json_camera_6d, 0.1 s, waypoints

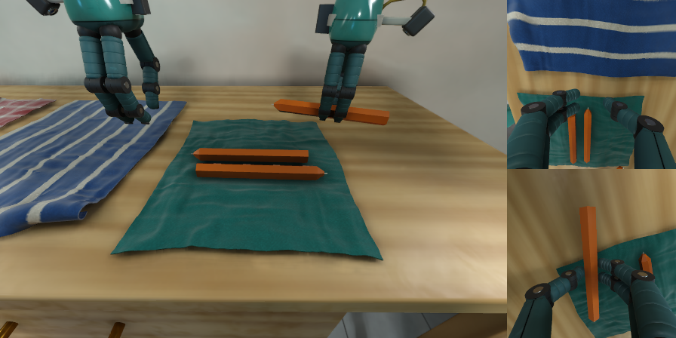R 129 -99 333, -1 80 61, -32 57 -75, 16, tips 0 -17 145, 12 16 146, -12 16 146. L -155 -90 287, 1 79 62, 6 -61 79, 33, tips 0 25 146, 12 -24 147, -12 -24 147. Base. Head 0 38. Camera 973, 0 -79 -61
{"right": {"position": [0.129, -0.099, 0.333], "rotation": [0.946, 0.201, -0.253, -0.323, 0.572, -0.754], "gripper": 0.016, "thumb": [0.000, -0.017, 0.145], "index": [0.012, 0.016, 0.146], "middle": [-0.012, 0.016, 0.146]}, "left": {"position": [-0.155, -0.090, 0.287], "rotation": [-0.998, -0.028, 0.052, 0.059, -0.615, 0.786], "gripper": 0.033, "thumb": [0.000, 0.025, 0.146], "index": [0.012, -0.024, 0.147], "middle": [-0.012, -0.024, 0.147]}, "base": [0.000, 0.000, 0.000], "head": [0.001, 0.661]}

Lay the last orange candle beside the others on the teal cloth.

{"right": {"position": [0.058, -0.087, 0.329], "rotation": [0.995, 0.066, -0.071, -0.096, 0.601, -0.793], "gripper": 0.002, "thumb": [0.000, -0.008, 0.141], "index": [0.012, 0.010, 0.144], "middle": [-0.012, 0.010, 0.143]}, "left": {"position": [-0.155, -0.089, 0.287], "rotation": [-0.998, -0.028, 0.053, 0.059, -0.615, 0.786], "gripper": 0.033, "thumb": [0.000, 0.025, 0.146], "index": [0.012, -0.024, 0.147], "middle": [-0.012, -0.024, 0.147]}, "base": [0.000, 0.000, 0.000], "head": [-0.002, 0.650]}
